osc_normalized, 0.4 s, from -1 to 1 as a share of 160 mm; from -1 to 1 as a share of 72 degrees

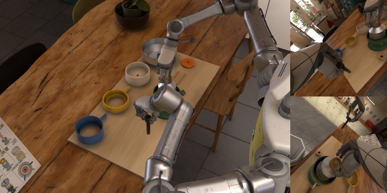R 537 -287 241, 0 -1 -100, 20 98 -1, 48, tips 13 18 134, 26 83 135, 7 83 136, -11 44 71. L 549 31 304, 0 0 -100, -87 50 0, 20, tips 15 -30 134, 26 -66 135, 7 -66 135, -11 -47 60. Base. Camera 314 924 1396, 18 -67 -72, -97 -25 -1

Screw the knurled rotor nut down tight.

[-0.008, 0.004, 0.002, 0.004, 0.003, 0.638, 0.07, 0.000, 0.000, 0.000, 0.000, 0.000, 0.000, 0.000, 0.000, 0.000, 0.000, 0.000, 0.000, 0.002, 0.001, -0.001, 0.000, 0.000, 0.000, 0.91, 0.000, 0.000, 0.000, 0.000, 0.000, 0.000, 0.000, 0.000, 0.000, 0.000, 0.000, 0.000, 0.000, 0.000, 0.000]
